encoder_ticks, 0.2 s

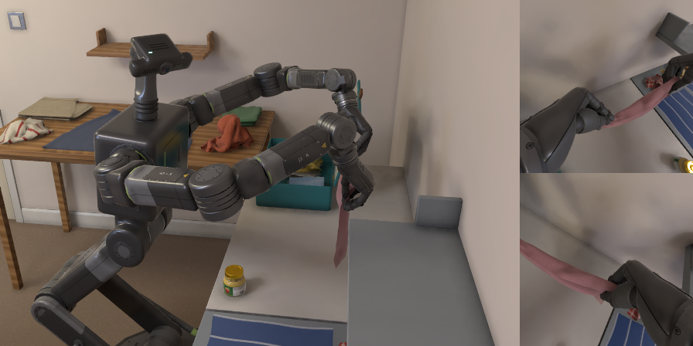R joints 108 27 -83 69 95 -83 42, 586 -99 284, -34 21 -92, 94 14 -31, 0, tips 14 45 124, 23 50 125, 4 49 125, -13 47 122, -28 49 110. L joints 113 41 -93 79 114 -64 47, 572 121 311, -28 -56 -78, -96 12 27, 0, tips 11 -50 123, 22 -50 126, 3 -55 129, -12 -47 122, -27 -49 109. Torso joints 242. Base. Camera 644 -1337 951, -20 88 -44, 98 22 0
3275,2358,1102,2836,3129,1104,2525,0,14,45,124,23,50,125,4,49,125,-13,47,122,-28,49,110,3339,2518,986,2952,3343,1317,2583,0,11,-50,123,22,-50,126,3,-55,129,-12,-47,122,-27,-49,109,242,0,0,2048

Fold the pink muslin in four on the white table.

3263,2357,1102,2834,3085,1161,2526,0,16,60,119,20,39,121,5,45,123,-13,47,122,-27,49,110,3331,2514,978,2951,3290,1373,2604,0,16,-63,119,20,-40,121,5,-43,123,-12,-47,122,-27,-50,109,242,0,0,2048
